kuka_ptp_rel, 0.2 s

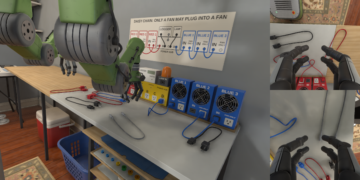R joints -28 5 36 73 116 152 -23, 469 6 96, 1 0 -100, -98 21 -1, 37, tips 18 -26 146, 18 26 147, -18 26 147, -18 -26 147. L joints 44 -22 70 72 114 159 -21, 366 448 161, 9 1 -100, 0 100 1, 34, tips 18 25 147, 18 -25 147, -18 -25 147, -18 25 147. Torso joints 751. Base. Camera -105 -491 344, 75 62 -26, 65 -75 9

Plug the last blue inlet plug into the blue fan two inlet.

R: PTP_REL {A1 0.32, A2 -0.95, A3 0.69, A4 0.64, A5 -0.19, A6 0.41, A7 -0.60}
L: PTP_REL {A1 -0.23, A2 -1.25, A3 0.98, A4 0.66, A5 -0.45, A6 0.39, A7 -0.17}
L: GRIP(33.9)
SET_base({forward 28.0, left 39.9, turn_left 0.00})
